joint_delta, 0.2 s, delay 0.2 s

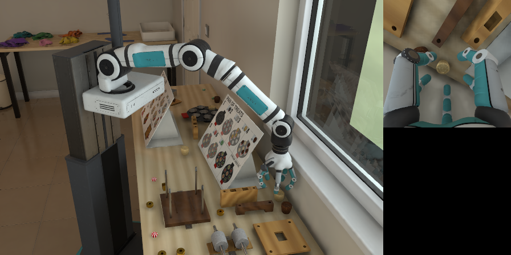R joints -3 72 57 0 52 -104, 747 36 935, -1 0 -100, -29 96 0, 77, tips 0 -47 146, 44 -15 147, 28 38 147, -27 38 146, -44 -14 147. Torso joints 872. Base. Camera 952 -1144 1773, -38 80 -46, 90 43 0

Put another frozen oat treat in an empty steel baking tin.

R499508493501496500498t500501500i499501500m499499500r501499500l502501500 B500500500
